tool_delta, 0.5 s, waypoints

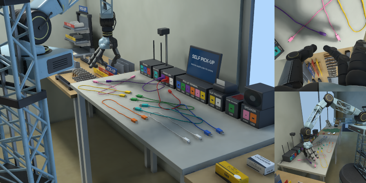R -197 593 2224, -2 100 6, -97 -1 -23, 20, tips 0 -23 176, 30 116 165, 0 20 178, -30 118 163. Base. Camera 705, -1 33 94, 100 4 0

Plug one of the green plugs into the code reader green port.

R489376508506500584501t500500500i500509493m500500500r500506495
